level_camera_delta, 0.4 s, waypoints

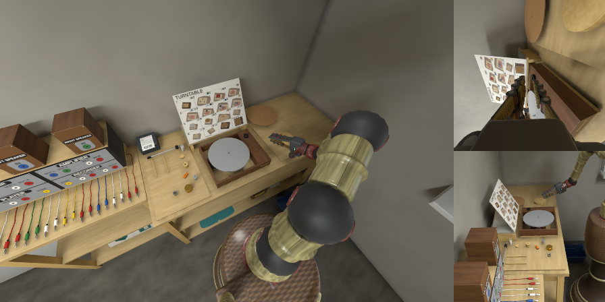R 276 740 640, -66 34 67, 21 94 -26, 19. Base. Camera 900, 0 80 59, 100 0 0

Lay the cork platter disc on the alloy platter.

R559532637496518495500 B500500500
